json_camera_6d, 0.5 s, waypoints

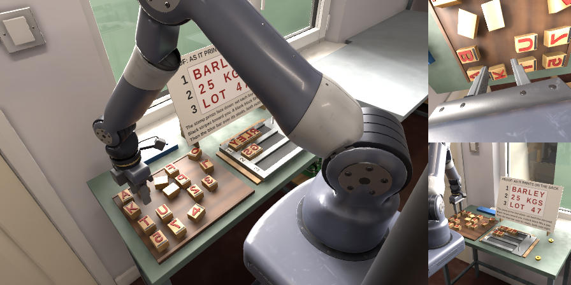R -195 137 737, 8 77 63, 71 40 -58, 46. Base. Camera 621, -8 -78 -63
{"arm": {"position": [-0.195, 0.137, 0.737], "rotation": [0.704, -0.491, 0.514, 0.706, 0.401, -0.584], "gripper": 0.046}, "base": [0.000, 0.000, 0.000]}

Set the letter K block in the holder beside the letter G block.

{"arm": {"position": [-0.232, 0.163, 0.728], "rotation": [0.693, -0.491, 0.527, 0.717, 0.394, -0.576], "gripper": 0.046}, "base": [0.000, 0.000, 0.000]}
